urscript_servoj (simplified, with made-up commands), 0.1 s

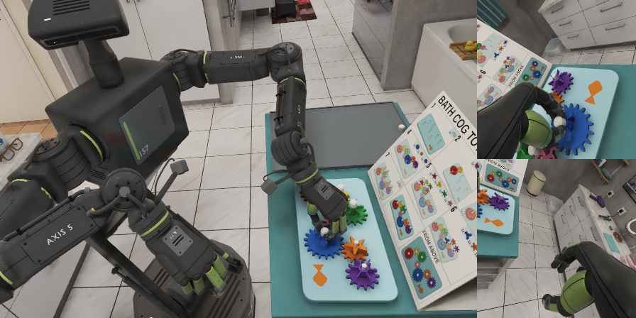R joints 99 72 -83 133 68 -86 68, 410 -268 181, -1 0 -100, 99 -13 -1, 45, tips 15 17 124, 24 76 125, 7 77 125, -10 40 66, -22 39 59. L joints 94 20 -104 92 57 -60 71, 556 4 65, 1 0 -100, -97 25 -1, 9, tips 14 -34 124, 24 -57 124, 8 -59 125, -11 -43 56, -22 -41 51. Torso joints 399. Base. Camera 685 -500 738, -43 64 -64, 88 46 -12
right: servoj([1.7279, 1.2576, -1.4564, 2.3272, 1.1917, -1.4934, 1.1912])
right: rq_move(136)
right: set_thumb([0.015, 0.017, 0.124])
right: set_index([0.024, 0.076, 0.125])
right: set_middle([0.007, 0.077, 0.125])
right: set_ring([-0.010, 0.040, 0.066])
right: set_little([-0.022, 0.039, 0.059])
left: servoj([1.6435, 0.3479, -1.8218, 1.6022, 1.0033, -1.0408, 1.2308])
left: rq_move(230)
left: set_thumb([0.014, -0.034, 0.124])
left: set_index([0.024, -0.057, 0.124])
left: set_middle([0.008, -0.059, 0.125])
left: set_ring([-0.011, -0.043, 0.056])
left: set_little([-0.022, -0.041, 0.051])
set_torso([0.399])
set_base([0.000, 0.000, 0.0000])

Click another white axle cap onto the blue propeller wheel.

right: servoj([1.7295, 1.2581, -1.4552, 2.3294, 1.1931, -1.4950, 1.1922])
right: rq_move(135)
right: set_thumb([0.015, 0.016, 0.124])
right: set_index([0.024, 0.077, 0.125])
left: servoj([1.6509, 0.3511, -1.8150, 1.6070, 1.0188, -1.0513, 1.2216])
left: rq_move(255)
left: set_thumb([0.020, -0.065, 0.110])
left: set_index([0.021, -0.043, 0.118])
left: set_middle([0.005, -0.043, 0.117])
left: set_ring([-0.010, -0.043, 0.056])
left: set_little([-0.022, -0.041, 0.050])
